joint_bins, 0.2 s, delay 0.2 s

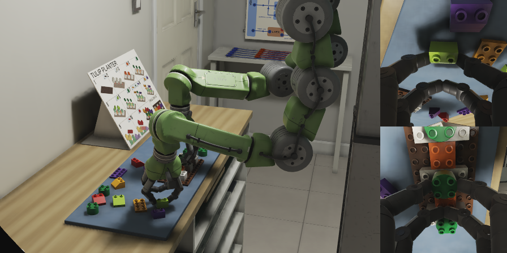R joints -30 -18 66 50 138 122 -10, 433 3 60, 0 -1 -100, -100 3 0, 25, tips 19 -19 146, 18 21 146, -18 5 141, -18 -5 141. L joints 17 -14 18 104 158 124 -22, 426 208 42, 20 -32 -93, 84 54 0, 25, tips 18 20 146, 18 -21 147, -18 -6 141, -18 4 141. Torso joints 723. Base. Camera -14 1462 724, 26 -90 -34, -96 -28 1

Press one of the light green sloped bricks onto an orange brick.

128 129 127 128 129 127 129 20 128 128 128 128 128 128 128 128 128 128 128 128 128 128 131 129 124 135 125 20 128 128 128 128 128 128 128 128 128 128 128 128 128 128 128 128
